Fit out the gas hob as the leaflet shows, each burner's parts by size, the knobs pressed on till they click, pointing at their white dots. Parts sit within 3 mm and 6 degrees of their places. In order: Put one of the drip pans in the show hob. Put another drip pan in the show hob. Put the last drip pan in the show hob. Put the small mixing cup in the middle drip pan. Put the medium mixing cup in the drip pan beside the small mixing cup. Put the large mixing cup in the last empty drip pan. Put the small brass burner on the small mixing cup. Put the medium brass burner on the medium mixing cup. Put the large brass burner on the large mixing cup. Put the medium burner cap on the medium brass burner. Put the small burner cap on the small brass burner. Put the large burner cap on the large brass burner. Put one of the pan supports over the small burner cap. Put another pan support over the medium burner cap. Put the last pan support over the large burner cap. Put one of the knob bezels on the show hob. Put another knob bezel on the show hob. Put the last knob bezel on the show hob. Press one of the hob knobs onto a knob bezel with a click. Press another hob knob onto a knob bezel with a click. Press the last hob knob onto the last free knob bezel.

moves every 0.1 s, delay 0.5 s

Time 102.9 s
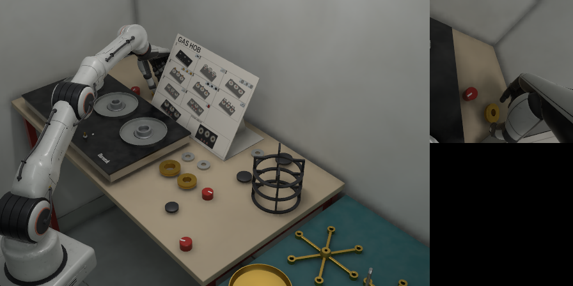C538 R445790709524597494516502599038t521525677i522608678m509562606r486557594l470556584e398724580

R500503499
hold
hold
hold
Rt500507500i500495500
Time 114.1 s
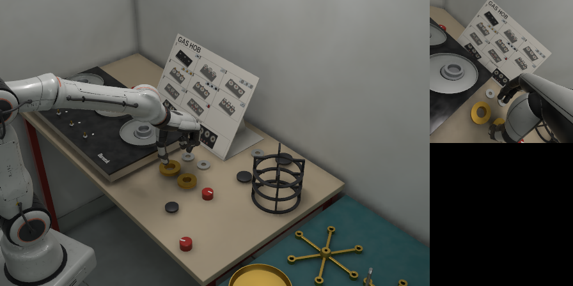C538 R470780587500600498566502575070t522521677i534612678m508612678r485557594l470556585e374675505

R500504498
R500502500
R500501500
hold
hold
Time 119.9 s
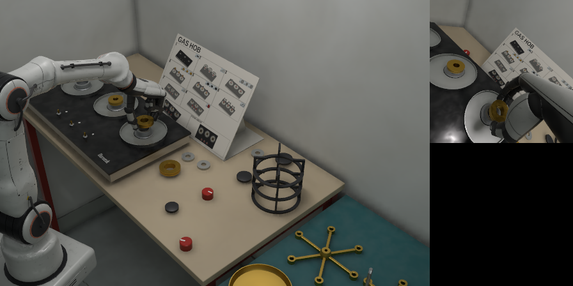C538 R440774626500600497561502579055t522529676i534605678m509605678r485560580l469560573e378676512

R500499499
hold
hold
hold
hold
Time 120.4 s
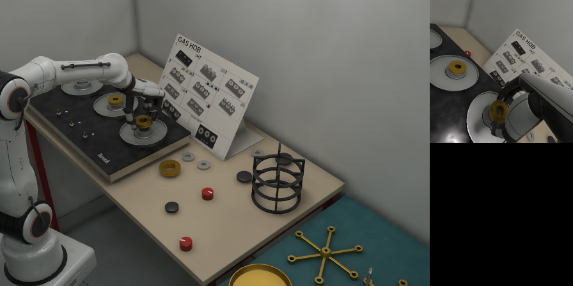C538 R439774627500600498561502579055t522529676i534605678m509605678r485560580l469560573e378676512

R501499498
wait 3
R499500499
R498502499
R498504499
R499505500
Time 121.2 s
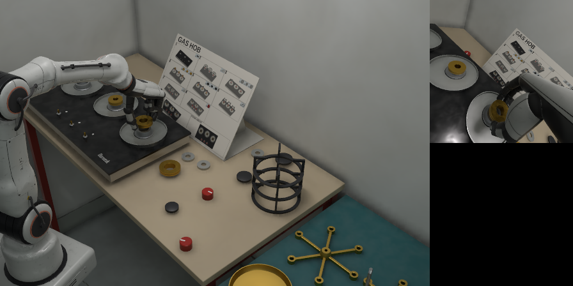C538 R440774627500600498561502579055t522529676i534605678m509605678r485560580l469560573e378676512

R500505500
R500504499
R500504499
R500504499
R500504499
R500504499t500504500i500497500m500497500
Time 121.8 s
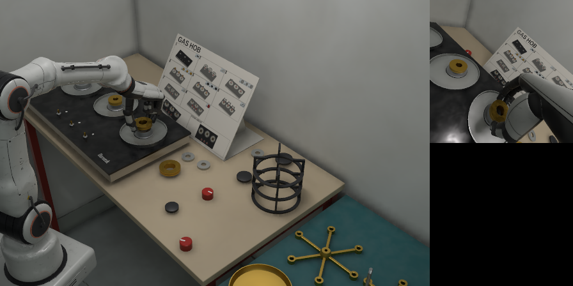C538 R439777627500600498561502579055t522529676i534605678m509605678r485560580l469560573e378676513

Rt500501500i500499500m500499500
Rt500499500i500501500m500501500
Rt500499500i500502500m500502500
Rt500498500i500503500m500503500
Rt500498500i500503500m500503500
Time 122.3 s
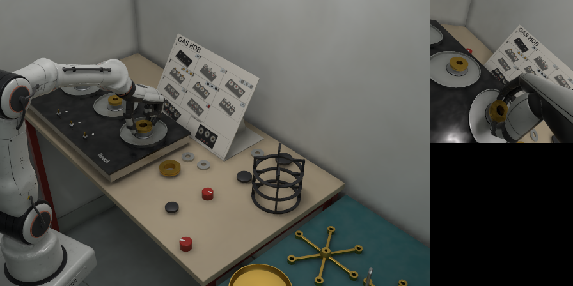C538 R439780627500600498561502579055t522529676i534605678m509605678r485560580l469560573e379676514

Rt500497500i500503500r500500501l500500501
Ri500502500m500502500r500498506l500500504
Rt500498500r500498505l501497507
Ri500501500r501496506l502495506
Rr500499507l501497505
Rr500500506l501498504
Rt500499500r500501505l501500503
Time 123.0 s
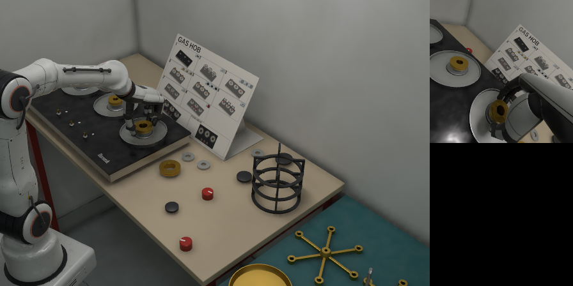C538 R439780627500600498561502579063t521525676i534609678m509609678r485560580l468560573e379676514

Rl501500502
Rl500501502
R500495499
R500486499
R502478497500502500500t500495500i500505500m500505500
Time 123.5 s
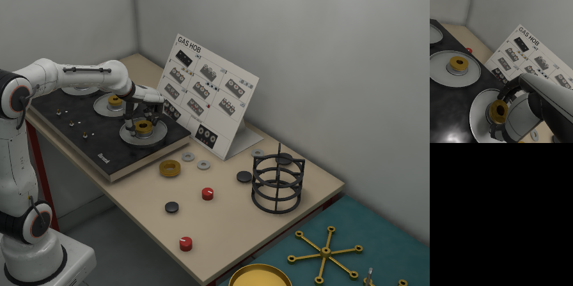C538 R439780627500600498561502579066t521523676i534610678m509610678r486557591l469555582e379676514

R506475491500505500500t500494500i500506500m500506500
R511479483500510500500
R517487476500516500500
R520497472499520500500
R521504471499521500500
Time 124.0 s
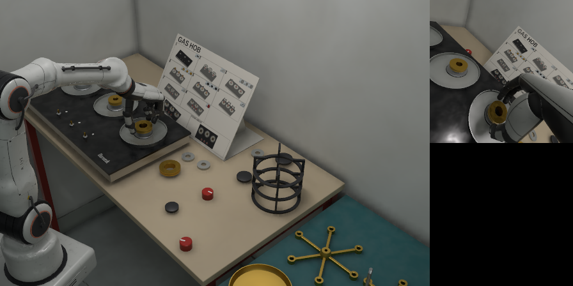C538 R439776627500600499562501579067t521522676i534610678m509611678r486557593l470556585e378676513

R522508470499521500500
R521512470499521500500
R520516472499520499500
R519518474499518499500
R517521476498516499500
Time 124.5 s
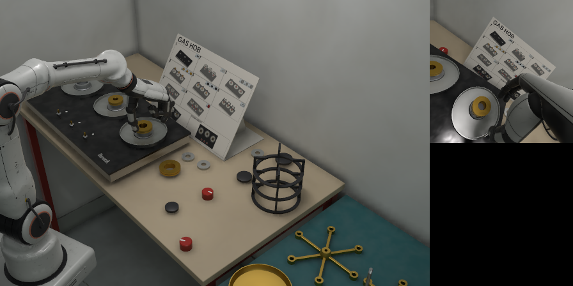C538 R447769616499600499580501559078t521517676i534616678m509616678r486557593l470556585e375675506

R515522479498514499500
R512522484499512499500
R507519489499508499500
R504516493499504500500
R502511496499502500500
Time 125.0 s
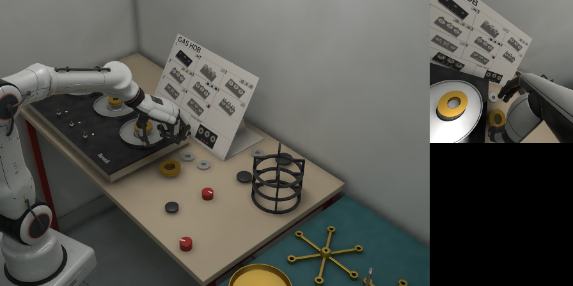C538 R458777601498600501596502526078t521517676i534616678m509616678r486557593l470556585e375675506

R501507498500501499500
hold
R500501500
hold
R500500499
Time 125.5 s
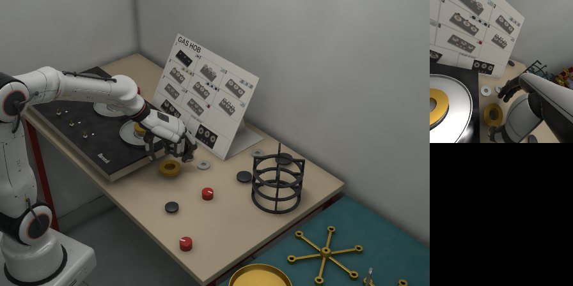C538 R462787594498600500599502511078t521517676i534616678m509616678r486557593l470556585e378676510

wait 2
R500504499
R499509499
R499512499
R500513500
R500511500500500500500
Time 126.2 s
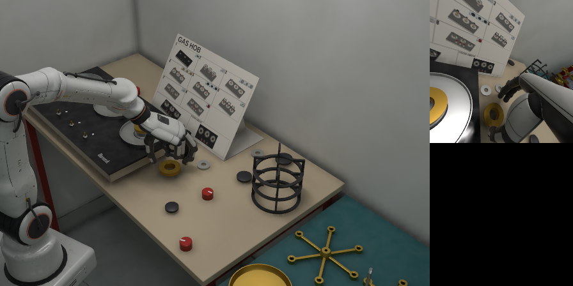C538 R463789594499600500599501510078t521517676i534616678m509616678r486557593l470556585e379676511

R500509499
R500506499
R500503500
R500501500
hold
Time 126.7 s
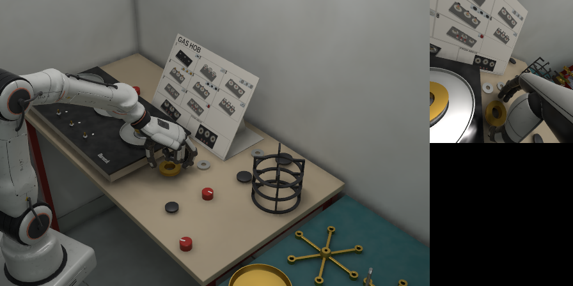C538 R463794594499600500599501510078t521517676i534616678m509616678r486557593l470556585e380676513

hold
Rt500505500i500497500m500497500
Rt500510500i500492500m500492500
Rt500506500i500489500m500489500
Rt500504500i500495500m500495500
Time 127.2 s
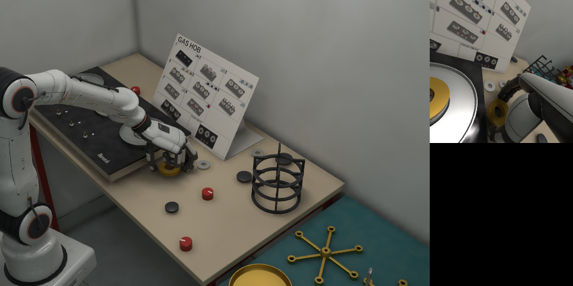C538 R463797594499600499599501510078t521517676i534616678m509616678r486557593l470556585e381676515

R500499499t500499500i499500500m499500500
Rt501505500i499500500m500500499r500500499l501500499
Rt501509499i500497499m500497499r500500496l501500496
Rt501510499i500496499m500495499
Rt500509499r500500496l501501496
Rt500509499i500495500m500494499r500500496l501501496
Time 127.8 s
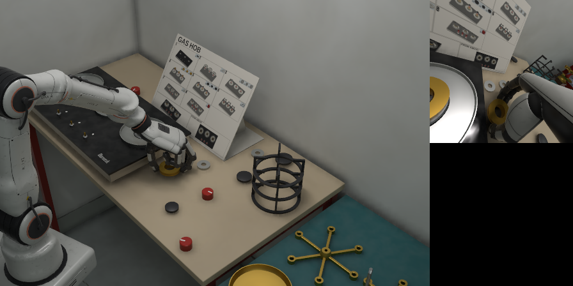C538 R463797594499600499599501510064t521523676i534608678m509608678r486557593l470556585e381676515

Rr500500496
Rt500510499r500501496l500501497
Rr499501496l500501497
R500498499
R499492500r499501496l500501497
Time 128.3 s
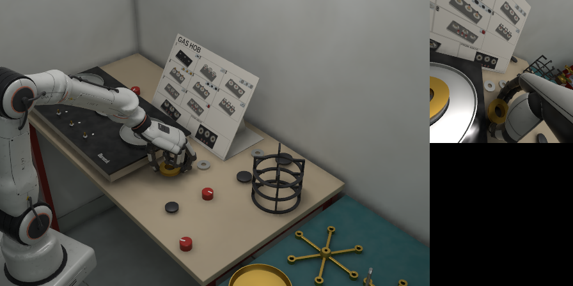C538 R463797594499600499599501510062t521524676i534608678m509609678r486557589l470556581e381676515

R499484500
R498474502500499500500
R496467505500498500500t501510499r500502499l500501498
R490460511500496500500
R484458518500494501500
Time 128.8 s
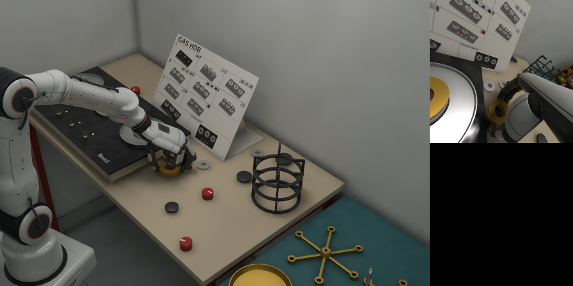C538 R463797594499600499599501510062t521524677i534608678m509608678r486558583l470558575e381676515

R478459526500491501500r500502499
R473464533500488501500
R469473538500486501500
R467482541500485501500
R465492542500485501500
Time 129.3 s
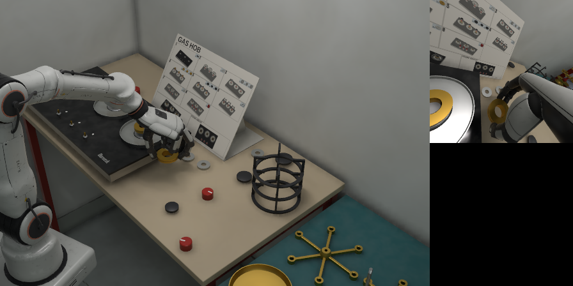C538 R460782597499600500599501513062t521524677i534608678m509608678r486560580l469560572e377675509

R465497542500485501500
R465501542501485501500
R465502543502485501500
R465502543502485501500
R465502542501485501500
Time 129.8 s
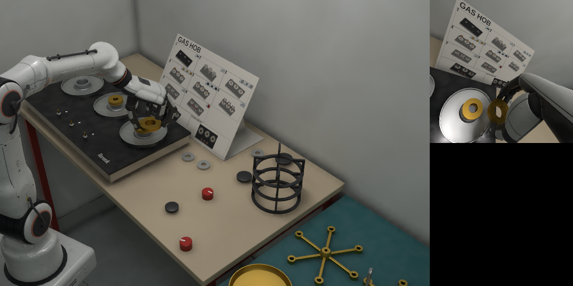C538 R446766615499600499594501534062t521524677i534608678m509608678r486561579l469560572e376675508

R464503543501485501500
R464503543501485501500
R465502543502485501500
R465502543502485501500
R465502542502485501500
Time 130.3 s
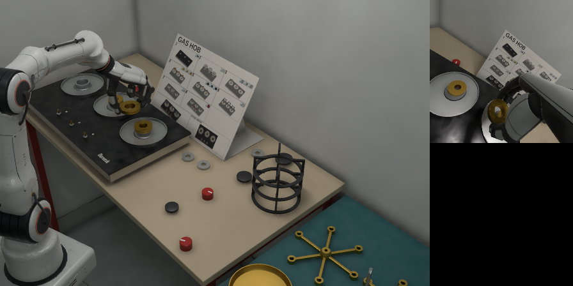C538 R427766638499600498581502559062t521524677i534608678m509608678r486561579l469560572e378677519

R464502542502485501500
R465502542502485501500
R465503542502485501500
R466504541502486501500
R468504539502486501500
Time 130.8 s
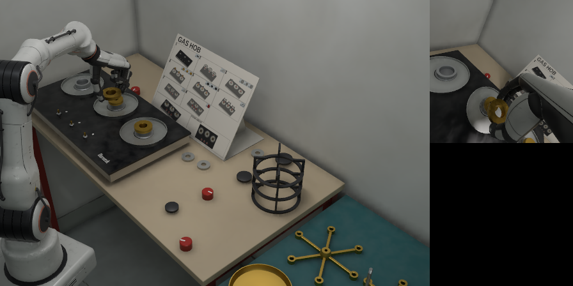C538 R407768662500600497561503579062t521524677i534608678m509608678r486561579l469560572e378681535

R472504535502488501500
R476505529502490501500
R481505523502492501500
R487505516502494501500
R492504510502496501500
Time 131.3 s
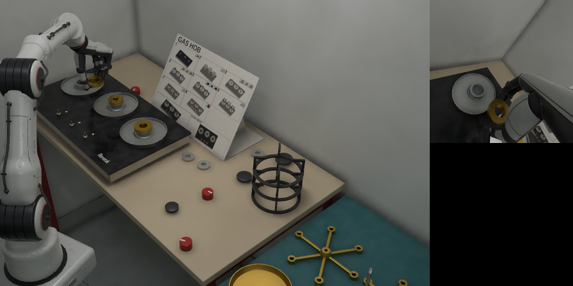C538 R388770686500600497537503593062t521524677i534608678m509608678r486561579l469560572e376689553

R495504506
R498502503501499500500
R499500501
hold
hold
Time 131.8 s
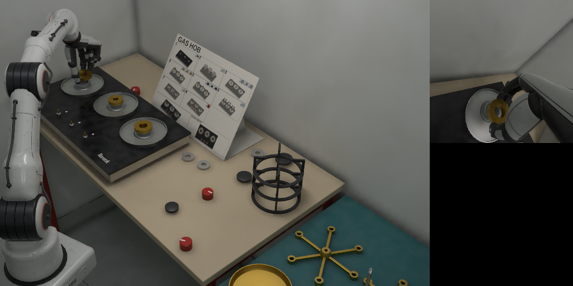C538 R376773701501600497519503598062t521524677i534608678m509608678r486561579l469560572e374700566

hold
hold
hold
hold
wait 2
R500499499
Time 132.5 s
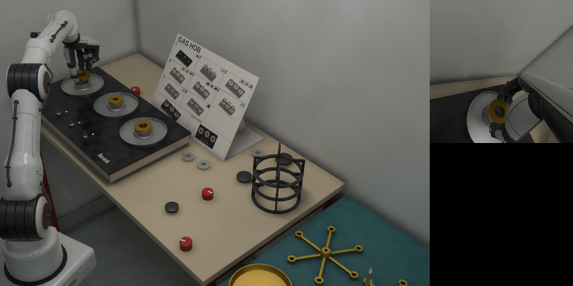C538 R374774703501600498517502599062t521524677i534608678m509608678r486561579l469560572e374701567

R500502499
R500504499
R500504498
R500503498
R500504498
R500504499
R500504499
R500503499
R500503499t500505500i500497500m500497500
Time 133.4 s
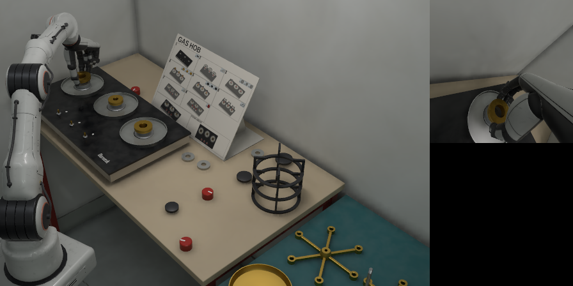C538 R374777703501600498517502599062t521524677i534608678m509608678r486561579l469560572e374702568

Rt500501500i500499500m500499500
Rt500499500i500501500m500501500
Rt500499500i500502500m500502500
Rt500498500i500503500m500503500
Rt500498500i500503500m500503500
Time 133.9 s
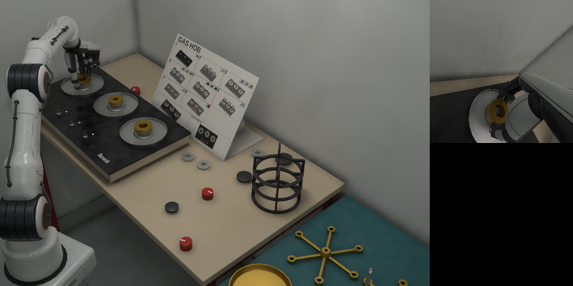C538 R374780703501600498517502599062t521524677i534608678m509608678r486561579l469560572e374702568

Rt500496500i500505500m500504500r500499502l500499502
Rr500497509l501497507
Rr500498506l501498505
Ri499501500r500496506l501498508
Rr500497505l501499506
Rl501499506
Rr500500503
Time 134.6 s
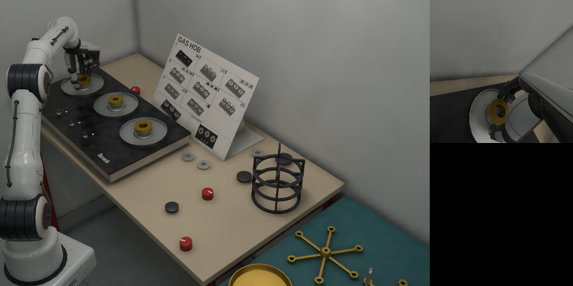C538 R374780703501600498517502599072t521520677i534613678m509613678r486560581l469559573e374702568

Rr500501502
Rr500501502
R501497498
R501491498r500501501
R500485499
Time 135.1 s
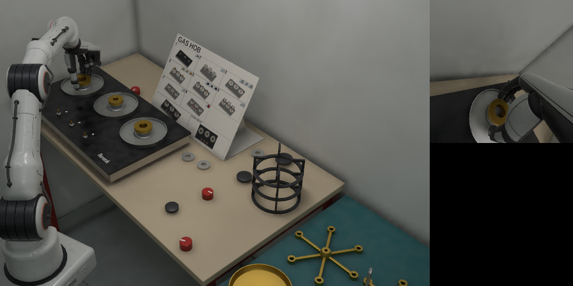C538 R374780703501600498517502599075t521518677i533614678m509614678r486556591l470556584e374702568

R500481499
R500482499
R500487498
R500492499
hold
hold
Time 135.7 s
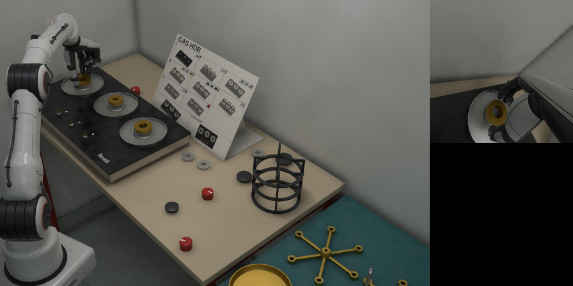C538 R374776703501600498517502599075t521518677i533614678m509614678r486557593l470556584e374701567

hold
hold
Ri500501500m500499500
Rt500493501i498509501m499488496
Rt500481501i494518501m498463475
Rt500473499i491527499m499453448
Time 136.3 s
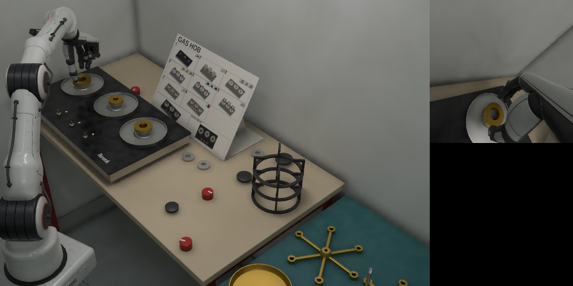C538 R374771703501600498517502599075t521518677i533615678m509614678r486557593l470556584e374701567

Rt501475497i492523497m500465442
Ri494514497m502486458
Rt500493499m501499483
Rm501500492
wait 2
R506494491t500510502i500495502
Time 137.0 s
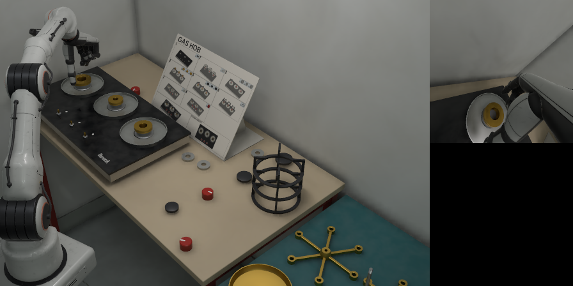C538 R374771703501600498517502599091t521491676i524643678m508564626r486557593l470556584e374701567

R512490483t500515501i500490502
R520488473500500499500t500514501i500489502
R527492464t500510500i500491500
R534496457500501498500t500511500i500497498
R538499453499501498500t500511500
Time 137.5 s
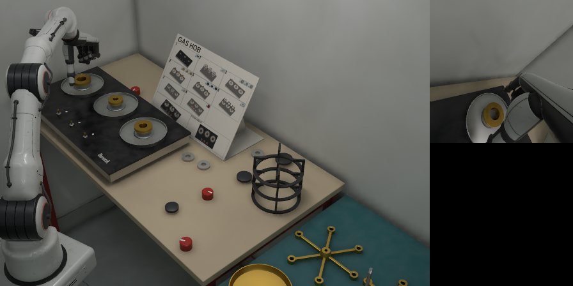C538 R374771703501600498517502599100t521484675i522649676m509562606r486557593l470556584e374701567

R539501451499500498500t500511500i500495499
R542502451499500497500t500510500i500490500
R542503453498500497500t500509500i500489500
R543504454t500509500i500489500
R544504455498501498500t500509500i500489500
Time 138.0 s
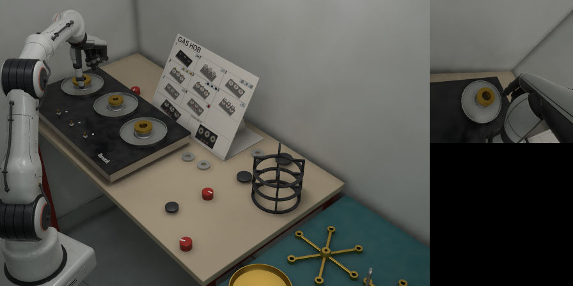C538 R386768688503600499518501598071t522504677i522631679m509562605r486557593l470556585e377689552

R546503455498501497500i500489500
R546503457498500497500t500501500i500495500
R547504457498500498500t500501500i500495500
R548504458498500498500t500502499i500496499m500500499l500500499
R548504460499500497500t500501500i500497500m499500500l500499500
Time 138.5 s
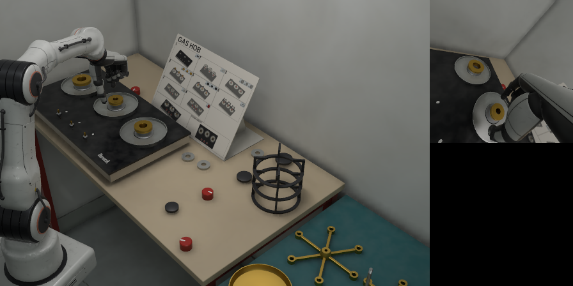C538 R409769662506600498518501598049t522520677i522619678m509562605r486557593l470556585e380680532

R549504461499501497500
R550503462498501497500m500500501l500500501
R551504462498500497500
R551504464499500497500
R553505465499501497500
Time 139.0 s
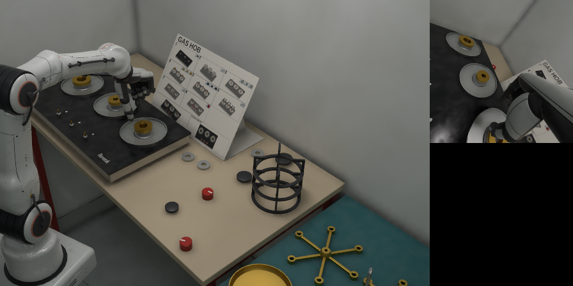C538 R437772636511599497518501598035t522527676i522606678m509562605r486557593l470556584e381676517

R554504466498501497500
R553504467
R552504468499500497500
R555505468499501497500
R554506470499501497500
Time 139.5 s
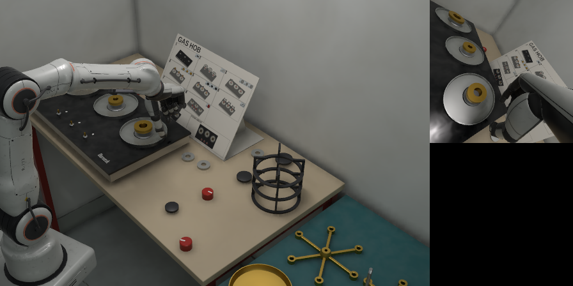C538 R461774617515599496519501598036t522526677i522606678m509562606r486557593l470555585e384676515

R552510473499501497500
R549512475499500497500
R544515478499500497500
R536516482500501497500
R526516488
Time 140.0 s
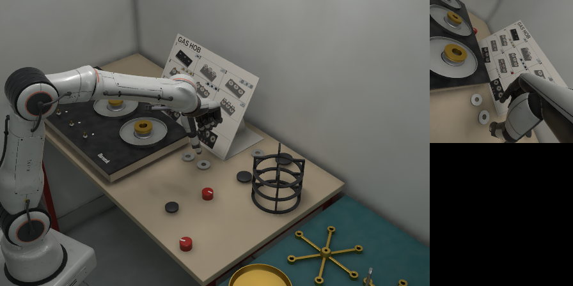C538 R491777599518598495519502598036t522526677i522606678m509562606r486557593l470555585e395679517

R516514493
R508512496499500498500
R503508498
R501504499
hold
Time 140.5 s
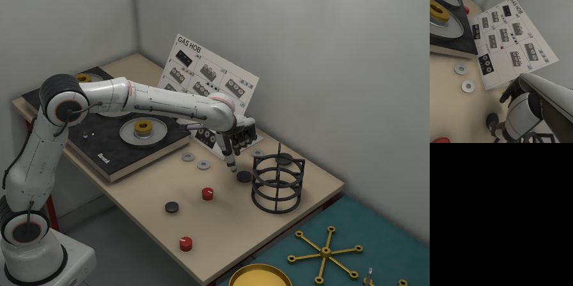C538 R517785586521598494520502598036t522526677i522606678m509562606r486557593l470555585e411685520

hold
hold
hold
hold
R498499500
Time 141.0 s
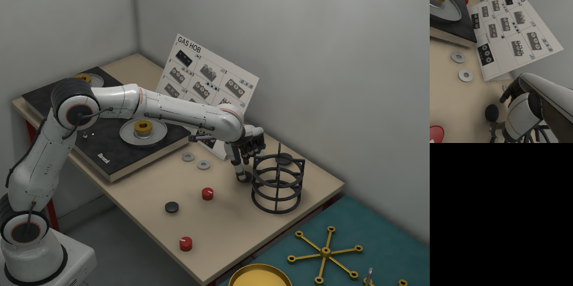C538 R522791584523597493520503598036t522526677i522606678m509562606r486557593l470555585e416688521

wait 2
R499499500
hold
R499500500
R499505499
R499511499
R500513499
R499511499
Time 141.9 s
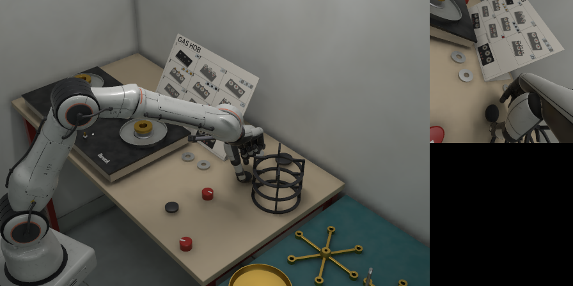C538 R522791584523597493520502598036t522526677i522606678m509562606r486557593l470555585e416687521

R499508499
R499504500
R499501500
hold
hold
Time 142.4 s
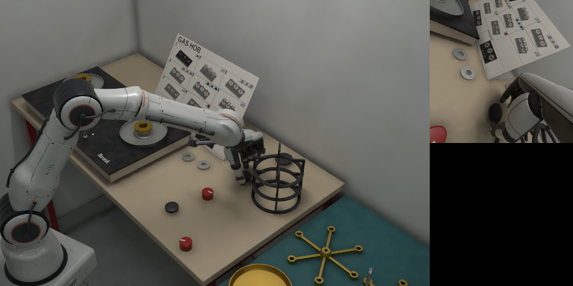C538 R522796584523597493520503598036t522526677i522606678m509562606r486557593l470555585e417688521

Rt500504500i500497500
Rt500510500i500491500
Rt500503500i500498500
Rt500505499i500494499m500500498r499500498l501500498
Rt500507498i501491498m500499495r500500496l501501496
Rr500500496
